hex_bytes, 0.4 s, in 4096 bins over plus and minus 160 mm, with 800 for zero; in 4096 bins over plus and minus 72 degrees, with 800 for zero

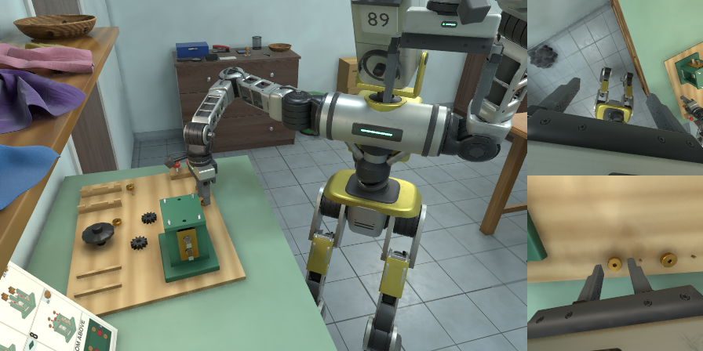R -181 623 918, 0 100 0, -46 0 89, 40. L 246 181 522, 0 100 0, -91 0 40, 110. Base. Camera 1486, 0 51 86, 100 0 0

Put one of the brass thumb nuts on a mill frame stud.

80280087B7FE7FB7FFFF6800800800800800800000800800800
